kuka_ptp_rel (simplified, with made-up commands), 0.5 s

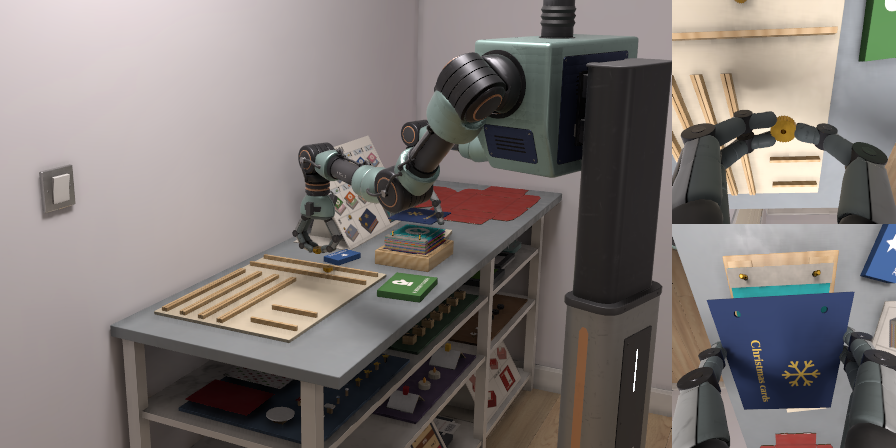R joints 49 4 44 2 -92 -22, 650 -275 122, 0 -1 -100, 94 33 0, 123, tips 0 -72 146, 12 68 147, -12 68 148. L joints 39 -12 59 -9 -97 20, 609 131 114, 1 0 -100, -97 -24 0, 17, tips 0 18 129, 12 -15 131, -12 -15 131. Torso joints 816. Base. Camera -908 1490 741, 70 -66 -26, -68 -73 0

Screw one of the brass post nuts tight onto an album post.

R: PTP_REL {A1 0.03, A2 -0.02, A3 -0.05, A4 -0.02, A5 0.02, A6 0.01}
R: GRIP(108.4)
L: PTP_REL {A1 0.40, A2 0.18, A3 0.08, A4 0.27, A5 -0.54, A6 0.51}
L: GRIP(1.9)
L: SET_index({index_x 0.0, index_y 1.2, index_z -0.7})
